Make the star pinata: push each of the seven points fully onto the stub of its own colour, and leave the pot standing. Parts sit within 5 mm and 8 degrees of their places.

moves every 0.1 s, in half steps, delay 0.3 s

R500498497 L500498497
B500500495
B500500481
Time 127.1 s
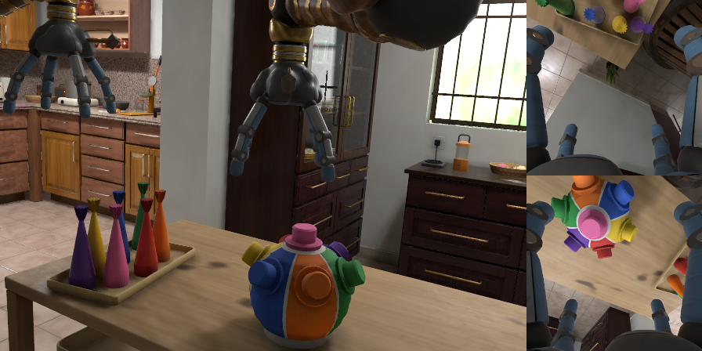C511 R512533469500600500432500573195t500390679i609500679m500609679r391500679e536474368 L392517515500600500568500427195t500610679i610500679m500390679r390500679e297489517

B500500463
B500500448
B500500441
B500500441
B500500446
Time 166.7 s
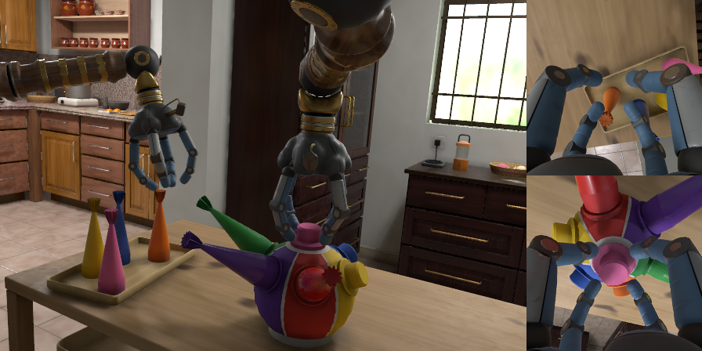C511 R526563462499600500443500582067t500456679i543500678m500543678r457500679e515471360 L448557525528594481499481402052t500536678i536500679m500464679r464500679e332504500

L484498526516506518500
L489498517510504513500
L494498508506502508500
L497498503
L498498499
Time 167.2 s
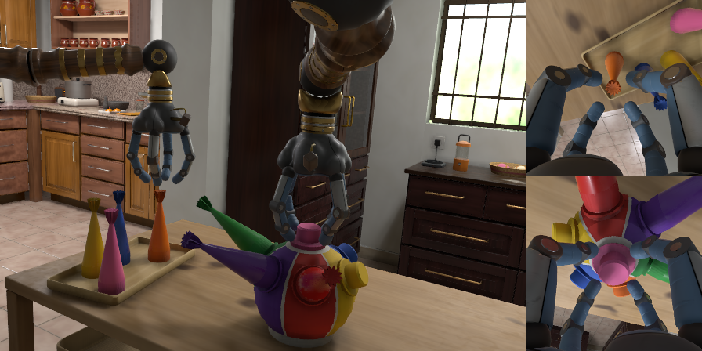C511 R526563462500600500443500582067t500456679i543500679m500543678r457500679e515471360 L442558537503600498494498400052t500536678i536500679m500464679r464500679e338494513

hold
hold
Rt500505500i496500500m500496500r506500500 L498510496
R501500496 L497528497
Rt500505500i496500500 L498552499
Rt500505500i496500500m500496500r506500499 L498572499e512516489
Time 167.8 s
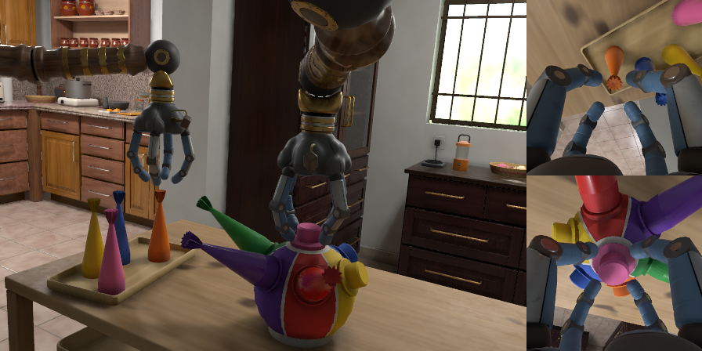C511 R526563462500600500443500582067t500456679i543500679m500543678r457500679e515471360 L441558538500600500494500400052t500536678i536500679m500464679r464500679e339493514

Rt500505500i496500500m500496500r506500499 L500586497
Rt500505500i496500500m500496500r505500500 L498592496t500498500i497500500m500502500r503500500
Rt500505500i495500500m500496500r505500500 L497582497t500496500i495500500m500504500r505500500
Rt500505500i496500500m500496500r504500500 L497566497i495500500r505500500
Rt500505500i495500500m500496500r505500500 L498544496t500496500i495500500m500504500r505500500
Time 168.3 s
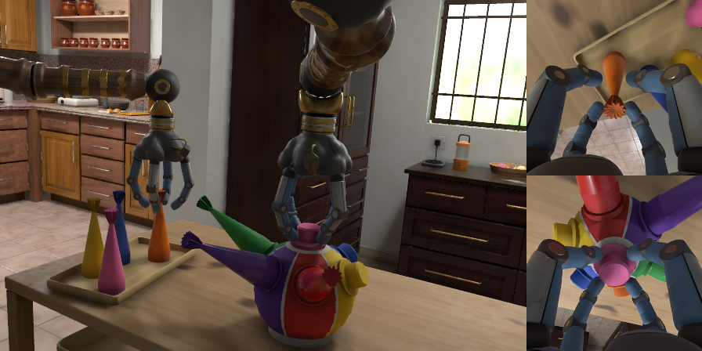C511 R526563462500600500443500582052t500465679i537500679m500537679r466500678e515471359 L441577538500600500494500400052t500536678i536500679m500464679r464500679e340497511

Rt500505500i495500500m500496500r505500500 L498526496t500496500i495500500m500505500r505500500
Rt500499500i495500500m500496500r501500500 L498510499t500496500i495500500r505500500
Ri500499500m500496500r499500499 Lt500496500i494500500m500505500r505500500
Rt500507497i492500497m500493497r509500496 Lt500496500i494500500m500505500r505500500
Rt500519492i478500489m501480490r525500488 Lt500496500i499500499m500505500r501500499
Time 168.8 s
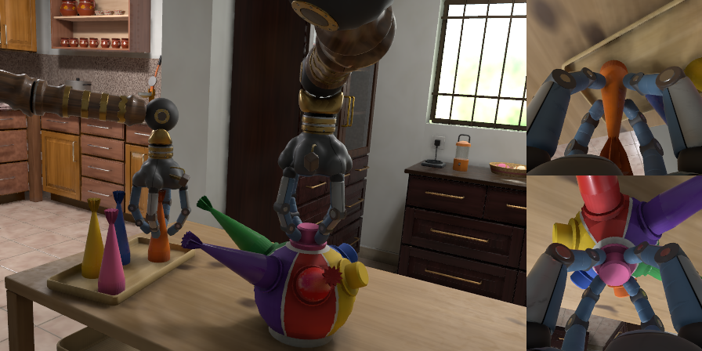C511 R526563462500600500443500582042t500470680i532500679m500532679r470500679e515471359 L441592538500600500494500400040t500530678i529500679m500470679r471500679e343502506

Rt500528486i465501479m501467480r537500479 Lt500496500m501500500r500500499
Rt500531482i459500473m500461474r542500473 L500498497t500498499i493500497m501505498r507500497
Lt500494496i485500494m500512494r515500494
R496488499t500529482e503490505 L500492497t500489494i478500490m500520490r521500490
R494478498 L498482499t500488493i478500489m500520489r521500489
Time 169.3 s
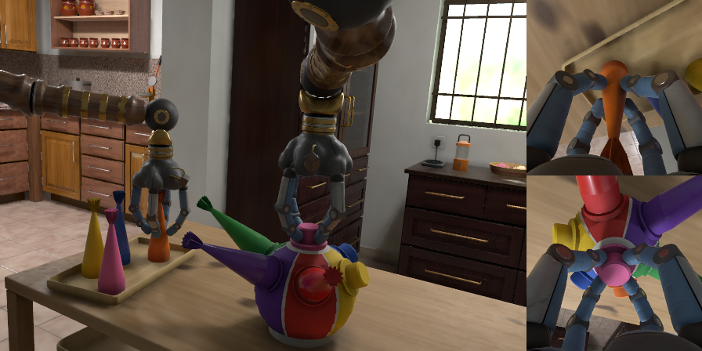C511 R526563462500600500443500582038t500472679i529500678m500529678r472500678e515471360 L441591538500600500494500400033t500526679i527500679m500473680r473500679e343502506

R491474495501494498500 L497466497m500519490e503486515
R488470493501488498500 L499452494t500489494
R491474492500478500500 L504442485498500499500
R495468493502466501500 L512438471497500495500r520499490
R498472496502456501500 L524448455490500484500
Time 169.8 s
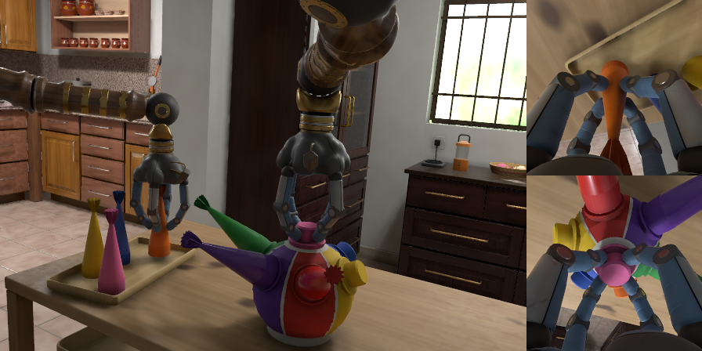C511 R525562461500600500440500580037t500472679i529500678m500529678r472501678e516470359 L441587539500600500494500400030t500525678i524500679m499475678r475500679e342501507

R501480498500450500500 L535462443485500474500
R500488497500444500500e504482517 L533474442482500469500
R498486496500442500500e506480515 L529480443482500469500
R497484497500444500500e504482514 L529484446481500466500
R497484497500448500500e503486513 L529486446481500466500
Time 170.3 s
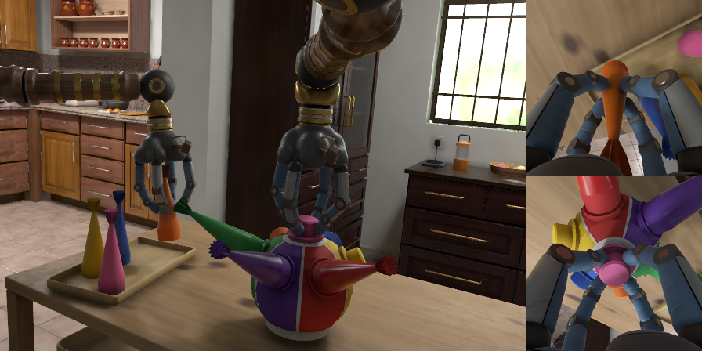C511 R524559461500600500414500552037t500472679i529500678m500529678r472501679e518467358 L448573528515599492493493400030t500525678i524500679m499475678r475500679e338502505

R500484497500454500500e501488511 L531486445481500466500
R501486496500462500500e501490511 L531488445481500466500
R497492495500474500500e501492508 L532490446481500466500
R492498494500484500500e499498507 L532492443480500468500
R494500495500492500500e497502510 L531492445482500469500
